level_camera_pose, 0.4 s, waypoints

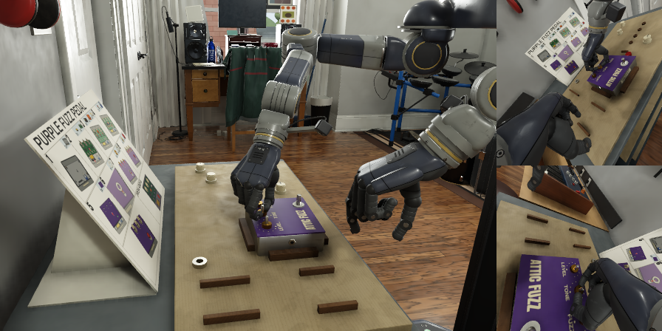R 29 349 673, 1 100 2, -48 2 -88, 5, tips 18 33 106, 18 60 108, 6 45 62, -10 42 56, -22 41 51. L 190 274 495, -2 100 1, 97 2 -25, 28, tips 15 -17 124, 15 -76 125, 6 -43 74, -10 -40 66, -21 -39 59. Base. Camera 405, 0 34 94, 100 -1 0
R507587418501600502452502412005t500500500i500500500m500500500r500500500l500500500 L547568374498600501597502475028t500500500i500500500m500500500r500500500l500500500 B500500500

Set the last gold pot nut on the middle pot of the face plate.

R507588419502600502410503456000t500506498i501493497l500501500 L547568374498600501597502475027t500499500
